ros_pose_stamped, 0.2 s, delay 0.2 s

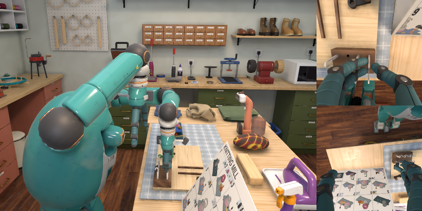R 307 -257 1218, 0 0 -100, 0 100 0, 126, tips 0 -75 146, 12 74 147, -12 74 147. L 389 -76 989, 0 0 -100, 0 -100 0, 7, tips 0 12 145, 12 -12 146, -12 -11 146. Base. Camera 435 -990 1540, -9 95 -30, 100 9 1
right_pose: {position: {x: 0.3070, y: -0.2571, z: 1.2180}, orientation: {x: 0.001, y: 1.000, z: 0.002, w: 0.002}}
right_gripper: {position: 0.1261}
right_thumb: {thumb_x: 0.0000, thumb_y: -0.0749, thumb_z: 0.1456}
right_index: {index_x: 0.0115, index_y: 0.0737, index_z: 0.1467}
right_middle: {middle_x: -0.0115, middle_y: 0.0737, middle_z: 0.1467}
left_pose: {position: {x: 0.3895, y: -0.0765, z: 0.9887}, orientation: {x: -1.000, y: -0.001, z: 0.001, w: 0.002}}
left_gripper: {position: 0.0067}
left_thumb: {thumb_x: 0.0000, thumb_y: 0.0123, thumb_z: 0.1454}
left_index: {index_x: 0.0115, index_y: -0.0115, index_z: 0.1464}
left_middle: {middle_x: -0.0115, middle_y: -0.0114, middle_z: 0.1464}
base: {forward: 0.0000, left: 0.0000, turn_left: 0.000}

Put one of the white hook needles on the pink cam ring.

right_pose: {position: {x: 0.3068, y: -0.2569, z: 1.2179}, orientation: {x: 0.001, y: 1.000, z: 0.002, w: 0.002}}
left_pose: {position: {x: 0.3895, y: -0.0765, z: 0.9797}, orientation: {x: -1.000, y: 0.000, z: 0.001, w: 0.001}}
left_gripper: {position: 0.0057}
left_thumb: {thumb_x: 0.0000, thumb_y: 0.0103, thumb_z: 0.1454}
left_index: {index_x: 0.0115, index_y: -0.0096, index_z: 0.1464}
left_middle: {middle_x: -0.0115, middle_y: -0.0095, middle_z: 0.1464}
